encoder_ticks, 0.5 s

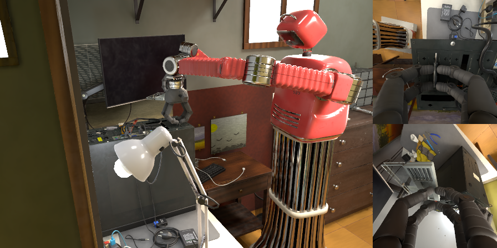R joints 90 55 -65 104 -98 77 89, 600 -240 477, 53 29 -80, -69 69 -21, 0, tips 19 -9 145, 18 7 144, -18 5 145, -18 -4 146. L joints 107 4 -101 54 -72 90 59, 612 8 395, 0 0 -100, 98 17 0, 3, tips 19 11 131, 18 -9 131, -18 -9 131, -18 10 131. Torso joints 487. Camera 841 1113 758, -22 -92 -31, -97 24 -3
3067,2676,1308,3230,931,2928,3060,0,19,-9,145,18,7,144,-18,5,145,-18,-4,146,3262,2091,897,2664,1225,3077,2719,3,19,11,131,18,-9,131,-18,-9,131,-18,10,131,487

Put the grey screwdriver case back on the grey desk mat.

3067,2676,1308,3230,931,2928,3060,0,19,14,131,18,-22,125,-18,-27,121,-18,31,121,3262,2091,897,2664,1225,3077,2719,15,19,16,131,18,-15,131,-18,-16,131,-18,15,131,487
